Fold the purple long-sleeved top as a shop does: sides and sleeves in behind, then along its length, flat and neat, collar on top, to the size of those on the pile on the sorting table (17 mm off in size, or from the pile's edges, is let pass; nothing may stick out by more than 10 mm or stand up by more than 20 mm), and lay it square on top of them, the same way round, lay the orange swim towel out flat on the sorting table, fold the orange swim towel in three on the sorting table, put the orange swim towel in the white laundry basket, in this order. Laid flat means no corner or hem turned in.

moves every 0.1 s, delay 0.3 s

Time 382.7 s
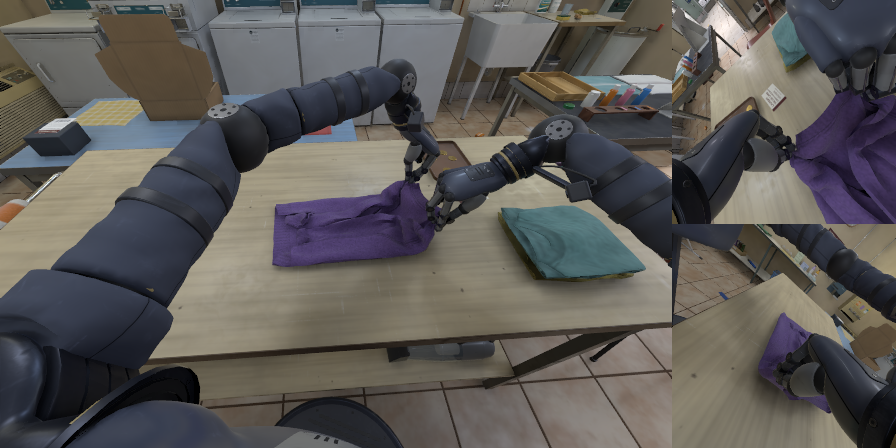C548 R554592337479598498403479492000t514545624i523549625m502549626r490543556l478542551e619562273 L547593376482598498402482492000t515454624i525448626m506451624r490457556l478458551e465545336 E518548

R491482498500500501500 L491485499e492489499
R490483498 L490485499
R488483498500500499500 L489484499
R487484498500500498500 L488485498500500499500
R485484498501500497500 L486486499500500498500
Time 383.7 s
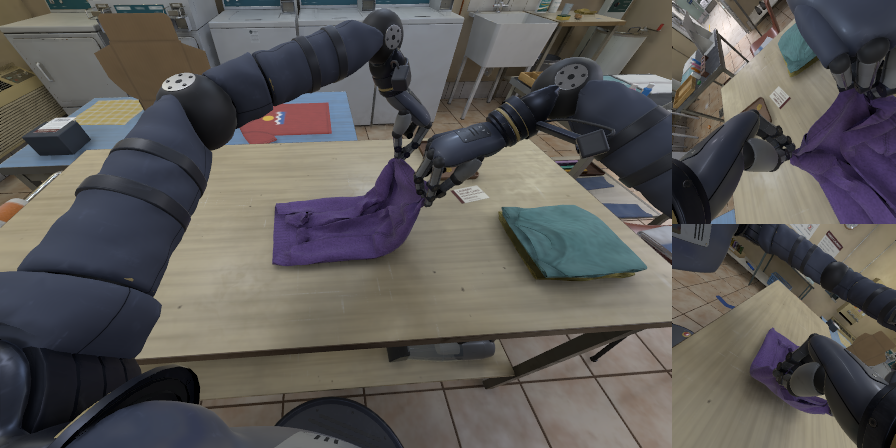C548 R543573335480598499402480492000t515546623i523550625m502548625r490543556l478542551e615552278 L537576375482598498402482492000t515454624i525448626m506451624r490457556l478458551e455536336 E518548

R482492498501500496500 L483493498500500497500
R481494498501500496500 L482495498500500497500
R481494498501500496500 L482495498500500496500
R480494497500500496500i497489495 L482496498500500495500
R479495497500500496500 L481496498500500496500
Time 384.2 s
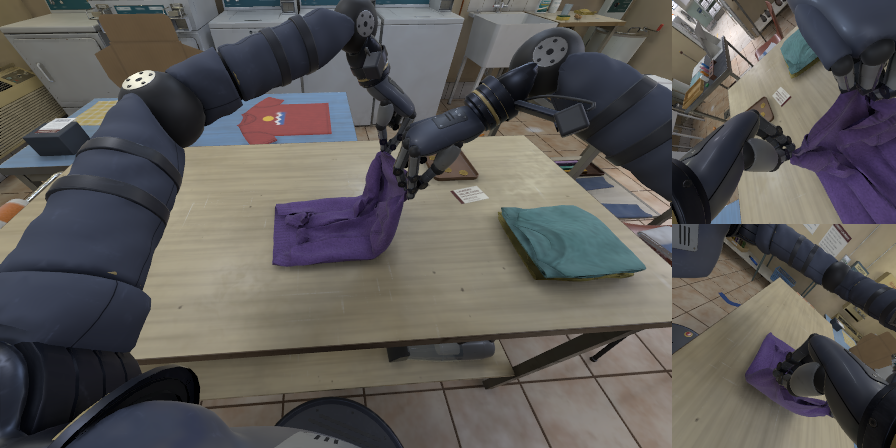C548 R533568334487599499401487491000t515546623i523550625m502548625r490543556l478542551e610546282 L528571374487599499401487492000t515454624i525448626m506451624r490457556l478458551e444536336 E518548

R478496498500500496500 L481496498500500496500e477501495
R478497498501500496500 L480497498500500496500
R479497498501500496500e485486507 L480498498501500496500
R483498498500500497500e487488506 L484499498500500497500
R488499498500500498500e492495504 L489499498500500498500
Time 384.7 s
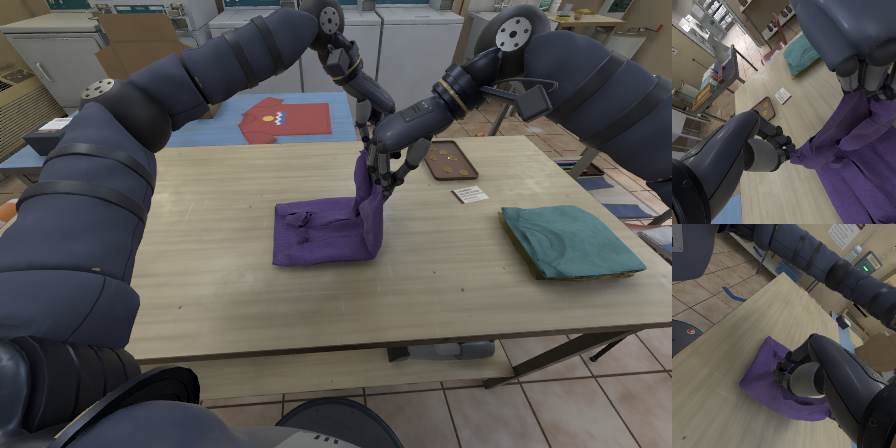C548 R523565333495600499401495491000t515546623i524550625m502548625r490543556l478542551e603541287 L519569373495600499400495492000t515454624i525448626m506451624r490457556l478458551e431537334 E518548

R495500499 L495500499500500499500
hold
hold
hold
hold
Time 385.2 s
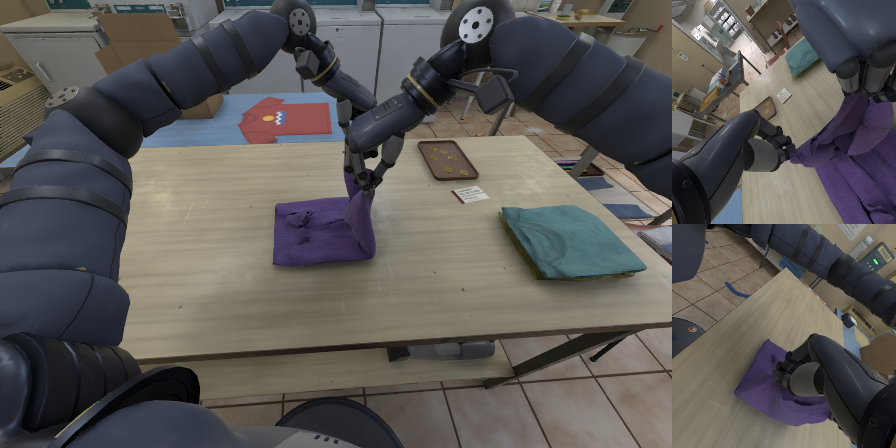C548 R515564333500600500400500491000t515546623i524550625m502548625r490543556l478542551e598537290 L512568372500600500400500491000t515454624i525448626m506451624r490457556l478458551e423539332 E518548

hold
hold
R495500500500500499500 L496500500500500499500
R489500499500500498500 L491500499500500497500
R483501499501500497500 L484501498501500496500
R480502499501500496500 L481502498501500495500
